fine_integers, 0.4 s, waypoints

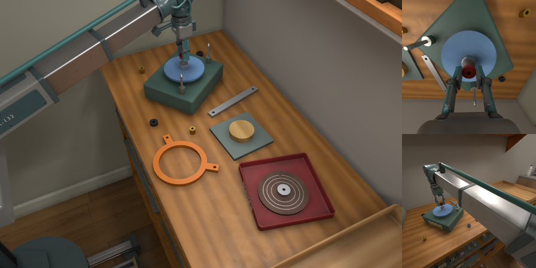R 816 207 162, 0 0 -100, -4 100 0, 29. Base. Camera 419 -774 916, 28 60 -75, 90 -44 -1
81616,20738,16167,-652,31377,-3,2866,0,0,0

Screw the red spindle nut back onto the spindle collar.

81619,20742,15645,-644,31380,-2,0,-11,-2,0
